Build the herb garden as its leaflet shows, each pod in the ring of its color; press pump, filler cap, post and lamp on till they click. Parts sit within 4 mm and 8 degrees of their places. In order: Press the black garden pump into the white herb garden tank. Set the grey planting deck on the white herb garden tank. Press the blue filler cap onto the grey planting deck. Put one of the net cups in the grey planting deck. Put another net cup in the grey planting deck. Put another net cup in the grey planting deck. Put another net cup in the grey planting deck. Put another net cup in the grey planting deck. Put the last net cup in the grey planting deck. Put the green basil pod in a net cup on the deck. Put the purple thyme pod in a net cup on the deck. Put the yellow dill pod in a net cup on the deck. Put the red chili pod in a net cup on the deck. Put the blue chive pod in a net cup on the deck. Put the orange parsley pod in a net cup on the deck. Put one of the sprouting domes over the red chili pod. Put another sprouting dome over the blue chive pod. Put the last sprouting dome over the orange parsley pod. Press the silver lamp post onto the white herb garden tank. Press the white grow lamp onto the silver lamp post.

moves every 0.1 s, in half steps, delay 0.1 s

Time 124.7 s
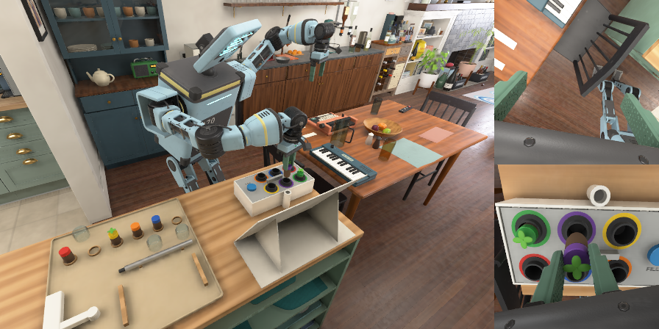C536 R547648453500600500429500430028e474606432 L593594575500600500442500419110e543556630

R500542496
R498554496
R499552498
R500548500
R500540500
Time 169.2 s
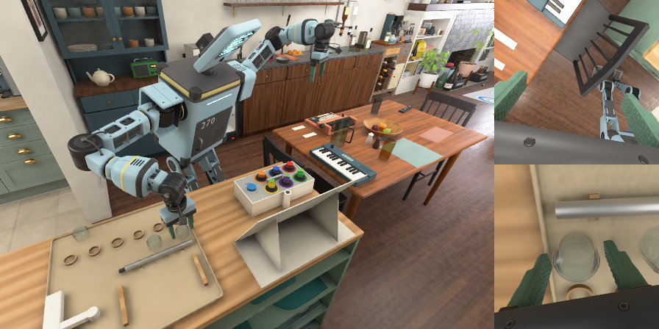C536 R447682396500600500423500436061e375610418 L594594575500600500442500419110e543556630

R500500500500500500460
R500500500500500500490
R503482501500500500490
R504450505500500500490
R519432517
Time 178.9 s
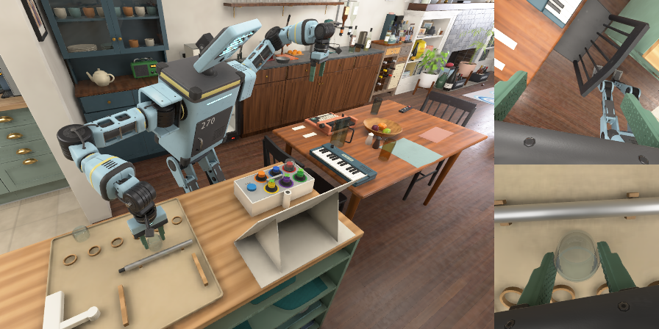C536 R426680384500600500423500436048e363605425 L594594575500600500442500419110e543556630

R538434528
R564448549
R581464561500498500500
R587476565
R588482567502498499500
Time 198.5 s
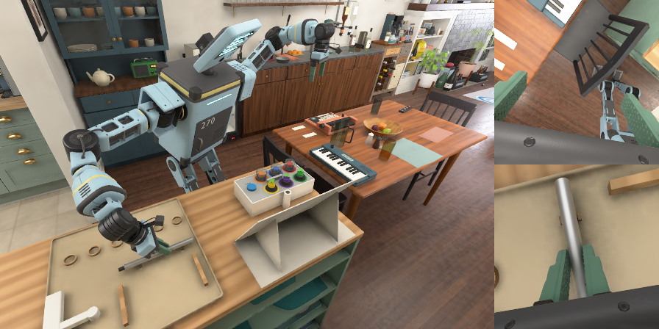C536 R439681377543587524551498414016e369608421 L594594575500600500442500419110e543556630

R533446517477478498500
R538452519473474500500e490500507 Le500502500
R540452518470474499500
R543452519470474499500
R541454520473476500500
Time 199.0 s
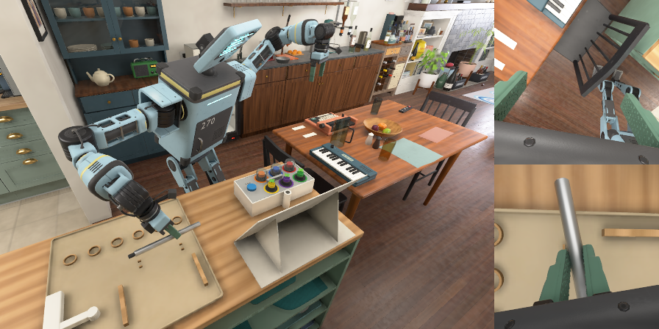C536 R449666382540591511568479429016e366605423 L594594575500600500442500419110e543556630

R543454519473476500500
R543452519472474498500
R544454521470474499500
R544456521470474499500
R546458522472474498500
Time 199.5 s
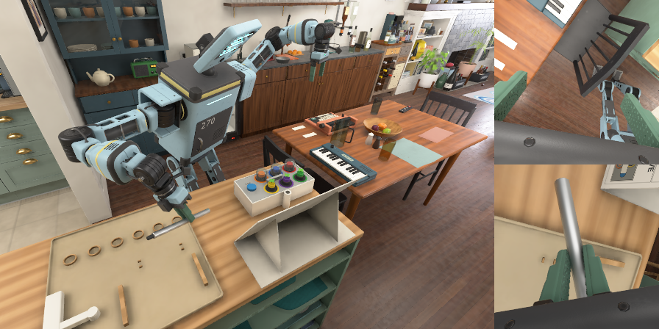C536 R460654388540591496581462456016e367605422 L594594575500600500442500419110e543556630

R546462522472474498500
R549464523470474499500
R549466523470476499500
R550470525470476499500
R552474524470474499500
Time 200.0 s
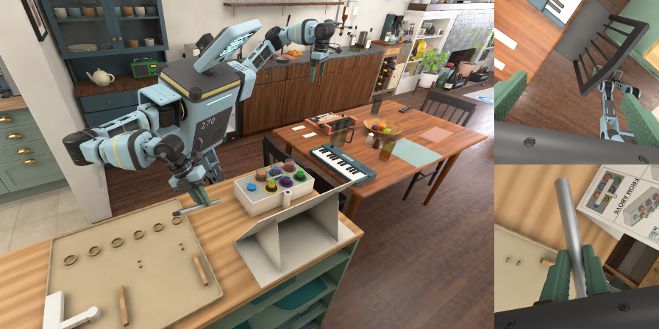C536 R473644394544588481588453488016e373606419 L594594575500600500442500419110e543556630

R552478526473474500500
R552480526473474500500
R555480527470474499500
R556484529470476499500
R557488530470474499500
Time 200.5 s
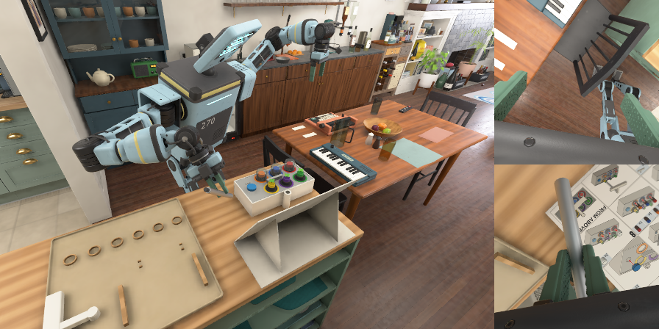C536 R488638401551581470586454522016e383608414 L594594575500600500442500419110e543556630

R559490529472474498500e546504485
R559494531472474498500e551502486
R559494531470474499500
R560498533470474499500
R560500533472476498500
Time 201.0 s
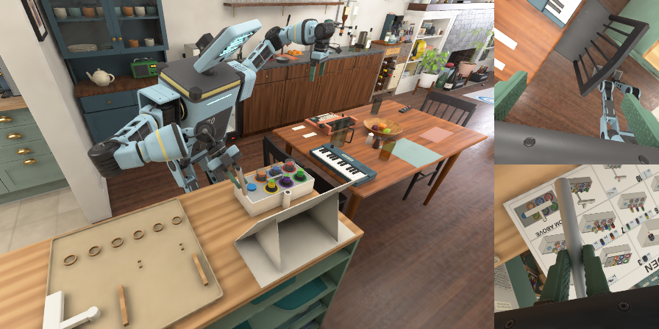C536 R504636409560571463576464554016e396610409 L594594576500600500442500419110e543556630

R562498532472476498500
R562496532470474499500
R560498533470474499500
R561500535470474499500
R561498535470474499500
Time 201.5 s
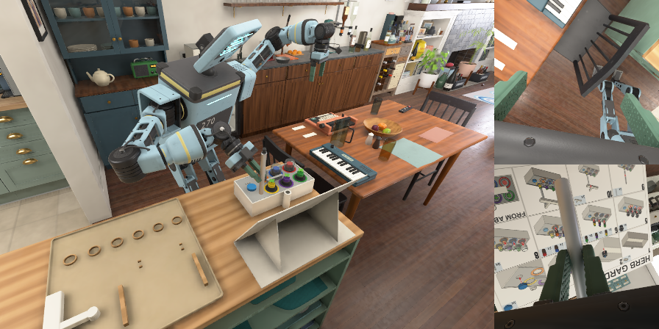C536 R521635418570560460560481578016e411613407 L594594575500600500442500419110e543556630

R561500535472476498500
R565508538477478498500
R568518540482482500500e566508508
R567524539488490499500
R561528535
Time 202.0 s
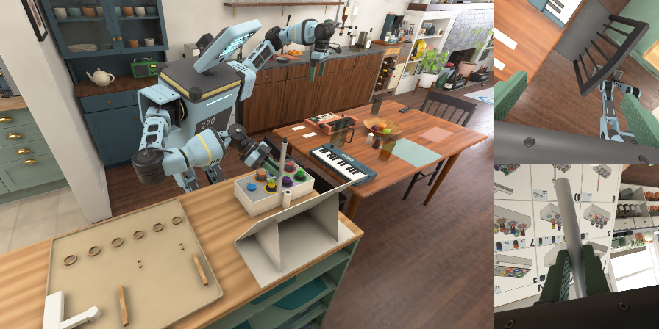C536 R538638429578551463543500590016e427616409 L594594575500600500442500419110e543556630

R535520523
R511506508
hold
hold
R511504514501500502500
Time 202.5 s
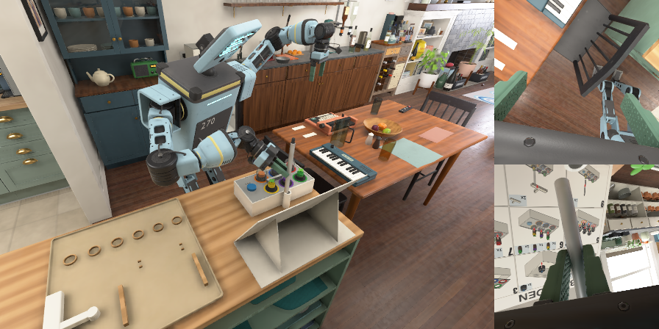C536 R545641433578550463543500591016e437619411 L593594575500600500442500419110e543556630

R521510530502500504500
R516510523
R504510509
R498510501
R500510500
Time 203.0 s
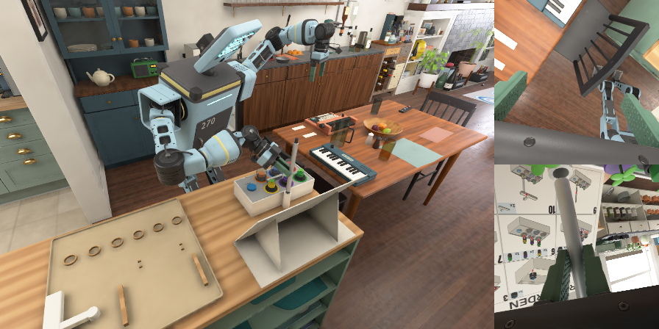C536 R548644437578551463543500590016e442620413 L594594576500600500442500419110e543556630

R500510500
R500512500
R500512500
R500512500
R500510500
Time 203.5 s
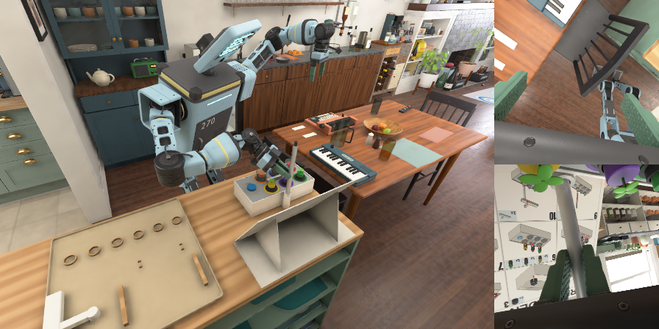C536 R548647437578551464542500591016e441622413 L594594576500600500442500419110e543556630

hold
hold
hold
R500514500
R500528500
R500532500
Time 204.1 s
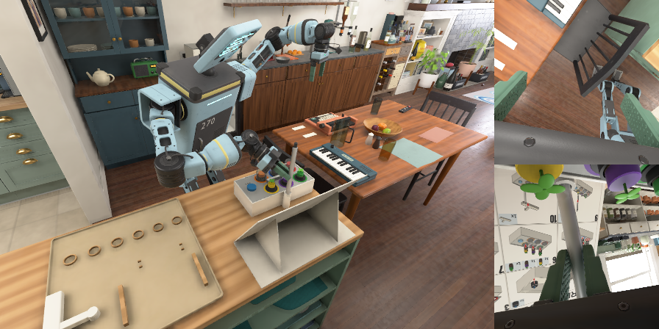C536 R548649437578551463542500591016e441623413 L594594576500600500442500419110e543556630

R500524500
R497518499
R499518498
hold
hold
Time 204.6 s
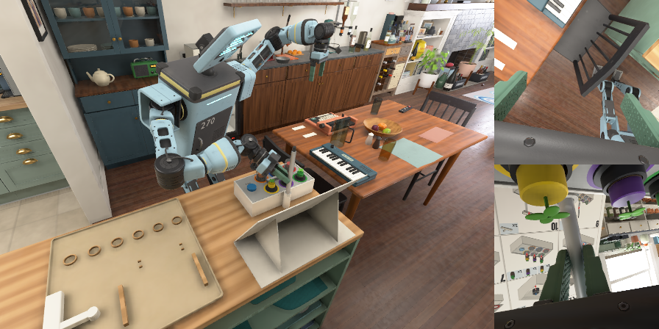C536 R548652437579550463542500591016e441625413 L593594576500600500442500419110e543556630

R500508500
R500498500
hold
R500496500
hold
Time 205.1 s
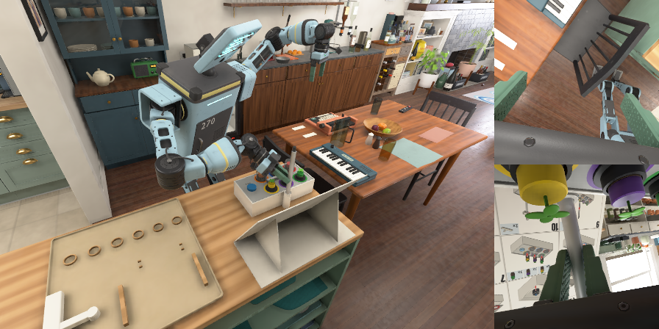C536 R548652437578551463543500590016e441625413 L594594575500600500442500419110e543556630

hold
R500496500500500500536
hold
hold
hold
R499504498501500502500
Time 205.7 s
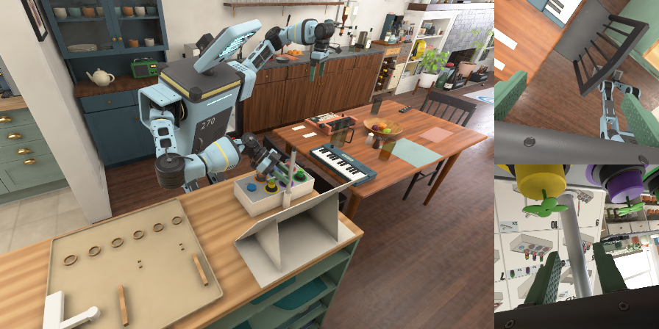C536 R548651437578551463543500590045e441625413 L594594576500600500442500419110e543556630

hold
R495500503
R470488512
R444476518500502500500
R434476505506510499500
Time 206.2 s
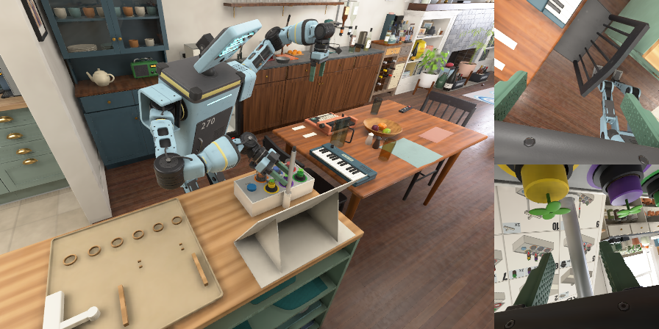C536 R545650438578552464543500590052e439624413 L594594575500600500442500419110e543556630

R434486487513520500500
R438494468518528500500
R442500459521532501500
R444502454521534501500
R443502452520534499500
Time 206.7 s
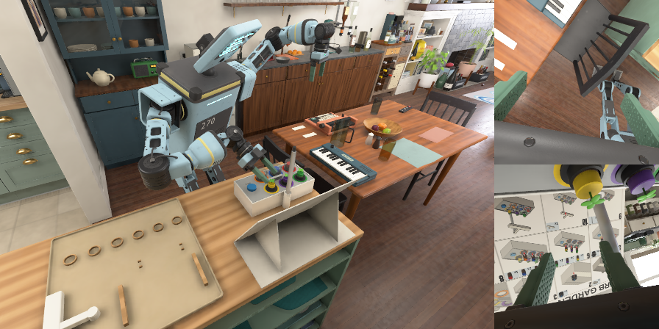C536 R528647433570556456559489580052e429623410 L594594575500600500442500419110e543556630

R442504454520532499500
R442504454521532501500e455486495
R444502454521532501500
R444502454520534499500
R443506456520534499500
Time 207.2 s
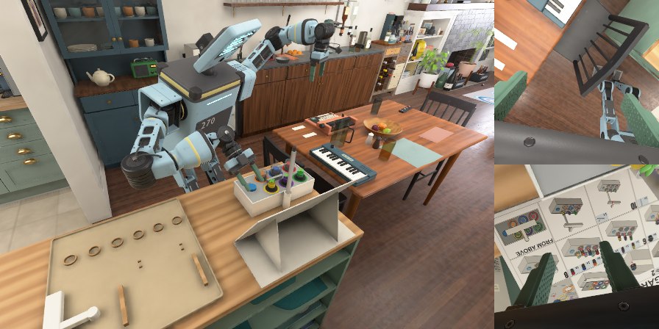C536 R512647421555566448580476555052e417620408 L594593576500600500442500419110e543555631

R443502456520532499500
R443502456521532501500
R443504456521532501500
R444504458521532501500
R442504459520532499500
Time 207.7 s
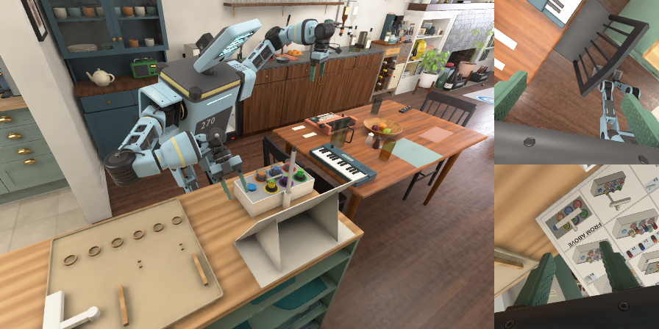C536 R497648409539576448592468522052e404618409 L594594576500600500442500419110e543556630

R442506459520532499500
R443506461521532501500
R442506462521534501500
R441506460520534499500
R434506456518530500500
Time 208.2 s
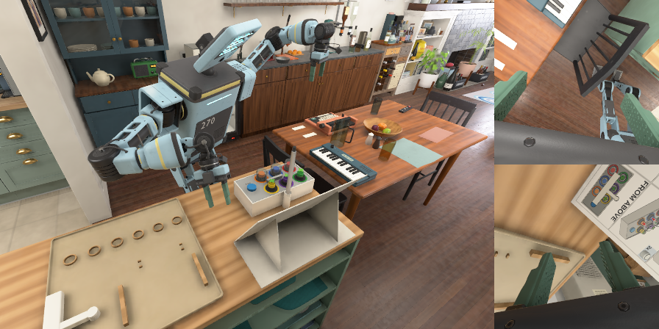C536 R481650398523585453594467487052e393614410 L594594576500600500442500419110e543556630

R425506450518528500500
R416510445518526500500
R411512441515524499500
R409510440513524500500
R408512442515524499500
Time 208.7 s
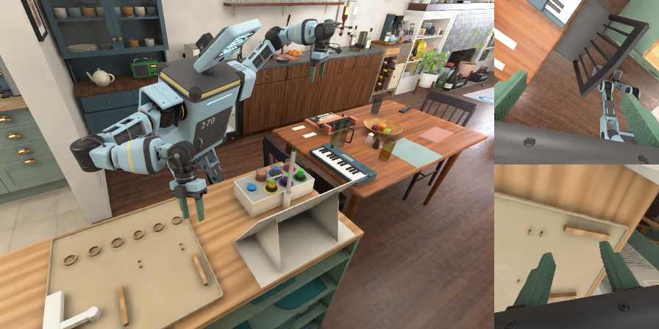C536 R460652384512592464586472458052e377609416 L594594575500600500442500419110e543556630

R406514443515524499500
R406516443516524501500
R406516443514526502500
R406516443513526500500e479498512
R407514445515524499500e487500511
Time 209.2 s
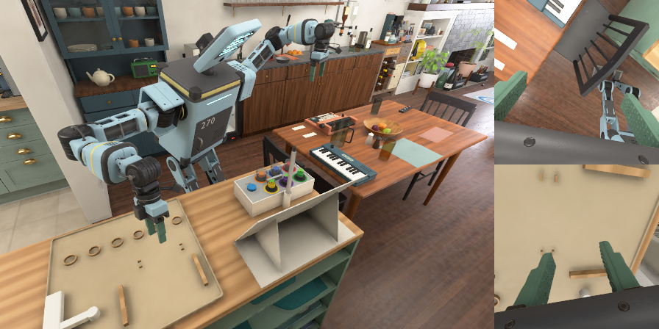C536 R435656368505597476573480435052e366603423 L594594576500600500442500419110e543556630

R407514445515524499500
R407516445514524502500
R409514444513524500500
R407516445515524499500
R409514444514524502500
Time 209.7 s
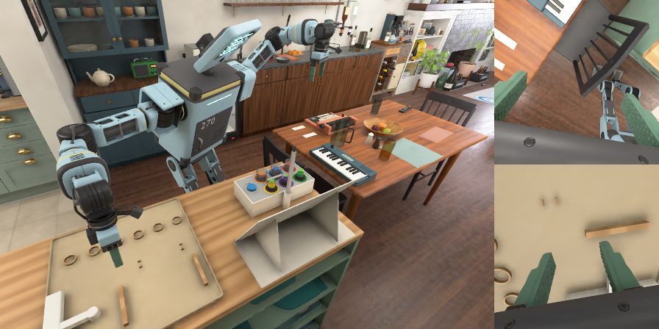C536 R409660352501599489556490418052e366603423 L594594576500600500442500419110e543556630

R418512451512522501500
R433512459512518501500
R462506476507510501500
R488504494
hold
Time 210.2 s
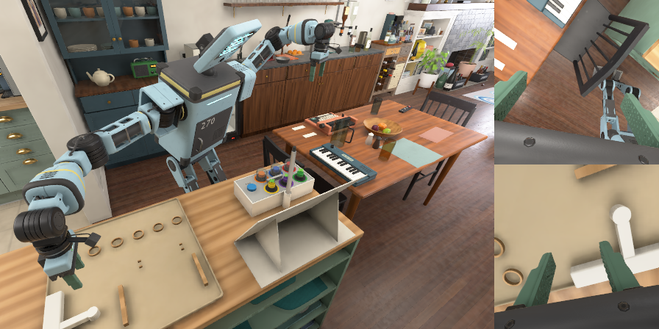C536 R390664341501600501541500409052e376609417 L594594575500600500442500419110e543556630

R500500500
hold
hold
B499495505
B498487514
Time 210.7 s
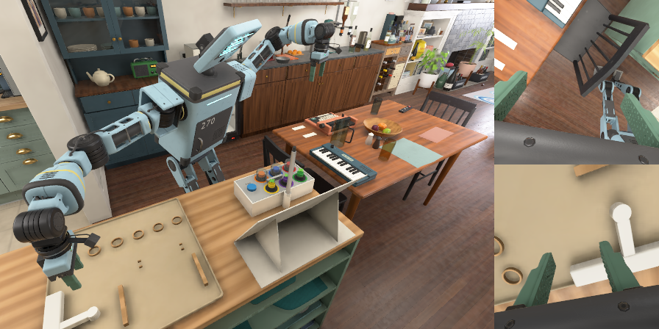C536 R390664341500600500541500409052e376609417 L594594575500600500442500419110e543556630

B496479522
B496474526
B496473526
B496478522
B497486514
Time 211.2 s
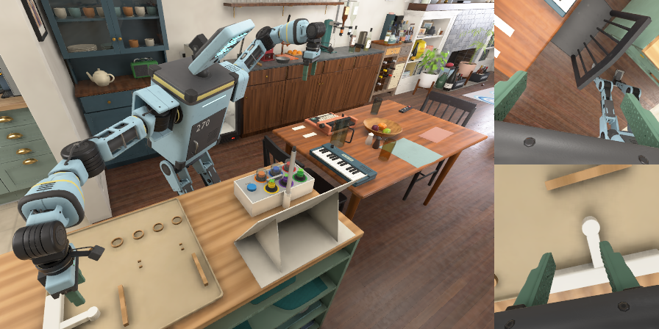C536 R398664329500600500548500412052e378609404 L583593579500600500448500415110e529556630

hold
hold
hold
hold
hold
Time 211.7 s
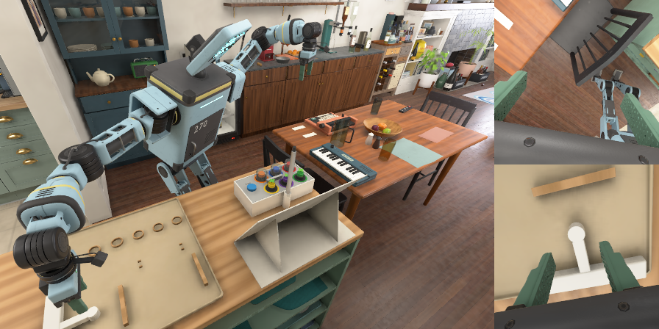C536 R401663326500600500550500414052e379609400 L580594580500600500450500413110e524556630

hold
hold
hold
R501528502500502500493
R498556501
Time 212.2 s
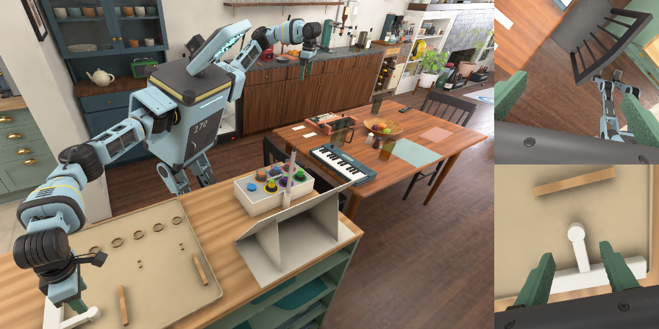C536 R401664326500600500550500413052e379609400 L580594580500600500450500413110e524556630

R498568501
R500568500498500501500
R502566499
R500560500
R500536500
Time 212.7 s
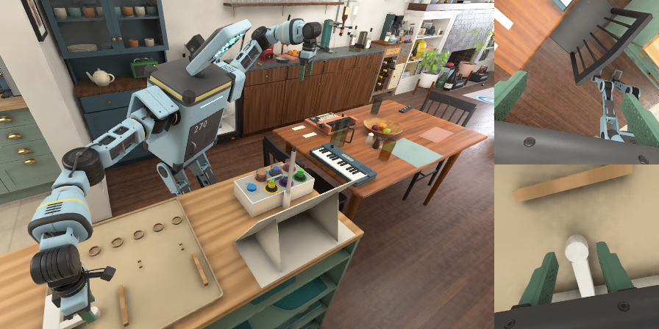C536 R401681326500600500549500413045e381612400 L580594580500600500450500413110e524556630

hold
R500500500
hold
R500500500500500500460
R500500500500500500460
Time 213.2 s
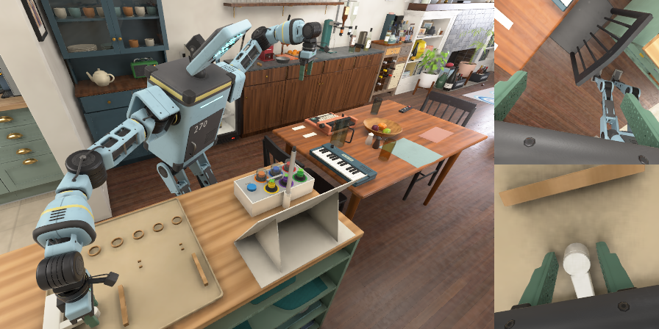C536 R401686326500600500549500413045e382614399 L580594580500600500450500413110e524556630

R500500500500500500460
R500500500500500500472
R501494502500502500500
R507468505500508500500
R517440512500516500500
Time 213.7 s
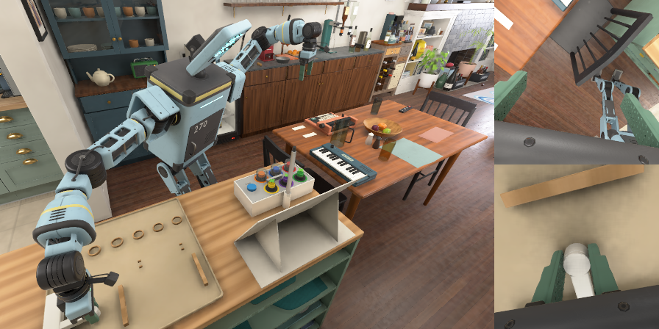C536 R401684327500600500548500412027e382614400 L580594580500600500450500413110e524556630

R540432532500522500500
R563436547500524500500
R576444557500526500500
R580450559502526499500
R581452561502524499500
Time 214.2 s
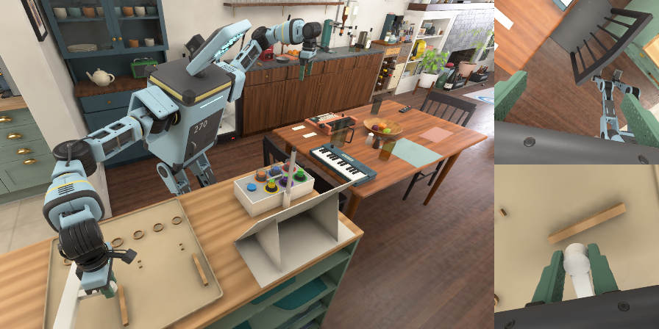C536 R416668337500600499528499404027e374607402 L580594580500600500450500413110e524556630

R581454561502524499500
R582452560502524499500
R582452560502524499500
R581452561502524499500
R581452561500524500500
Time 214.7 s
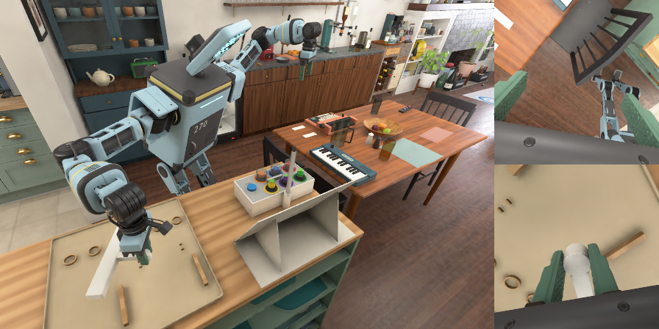C536 R437655354500600500505500400027e376606402 L580594580500600500450500413110e524556630

R581452561500524500500
R582452560502526499500e555512480
R582454560503526501500e562510481
R581452561501524502500e565504482
R581454561500524500500e570504484
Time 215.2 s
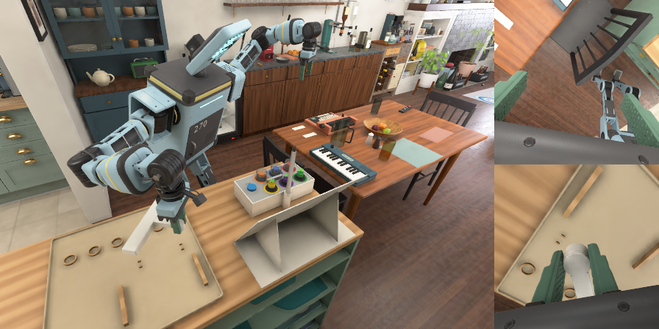C536 R459641370500600500481500402027e388610397 L580594580500600500450500413110e524555630

R580452559500524500500e578502487
R580452559502524499500e575482490
R581452561502524499500e571464495
R578452560500524500500e571454499
R578452560500524500500e573446505
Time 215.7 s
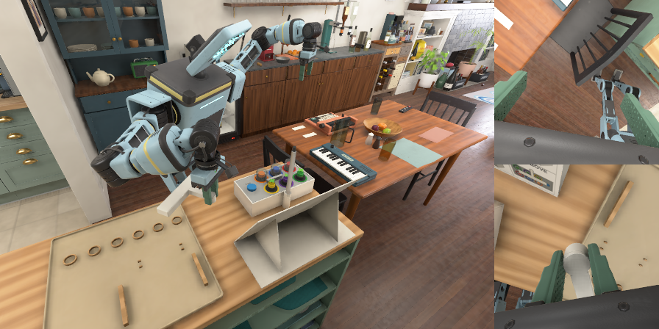C536 R481628387500600500460500409027e408606394 L580594580500600500450500413110e524556629

R580454559502524499500e570438511
R581452561502524499500e570434517
R579452562500524500500e574432524
R581456561500524500500e571428532
R582458560500526500500e572434539
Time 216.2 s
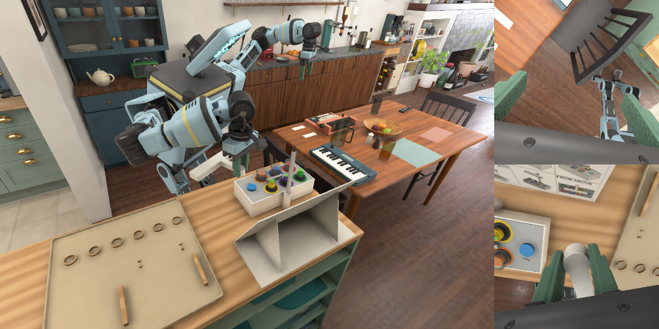C536 R502615403500600500439500420027e428589398 L580594580500600500450500413110e524556629

R584466564500526500500e579446544
R585476566500524500500e577456549
R587478565501524497500e579464553
R587490565502524499500e583482558
R585500566500524500500e586494563
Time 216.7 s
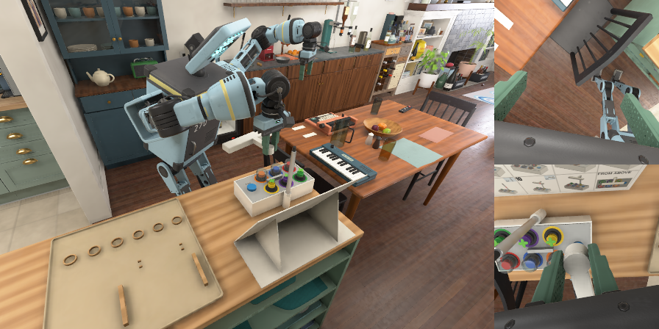C536 R525608421500600500422500438027e449575411 L580594580500600500450500413110e524555630

R578498560500522500500e575496564
R564498549499518498500e561496557
R536498529499510498500e533496535
R511502508
hold
